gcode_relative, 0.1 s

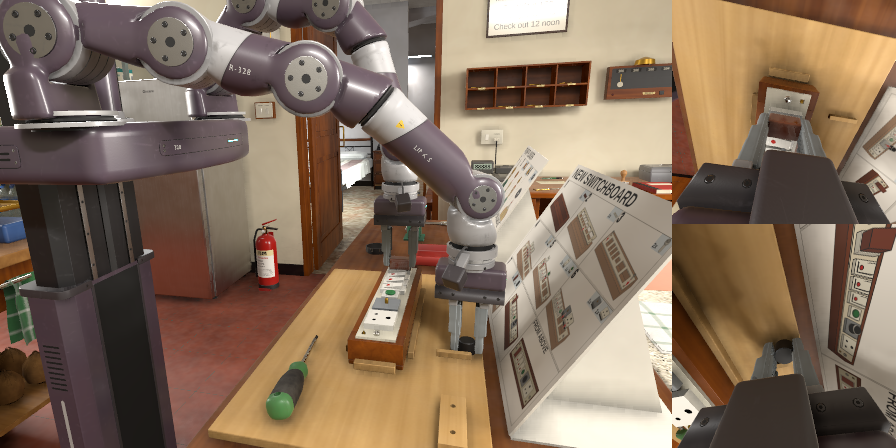R 578 -49 29, -1 -1 -100, 100 -8 -1, 23. L 454 144 88, 0 0 -100, 100 -1 0, 39. Base. Camera 551 -662 363, -26 93 -24, 96 26 -3

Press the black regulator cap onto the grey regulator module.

T1 G91 G1 X0.0 Y0.0 Z0.0 A0.0 B0.0 C0.0 S0.4
T2 G91 G1 X-0.4 Y0.0 Z0.2 A0.0 B0.0 C0.0 S0.0
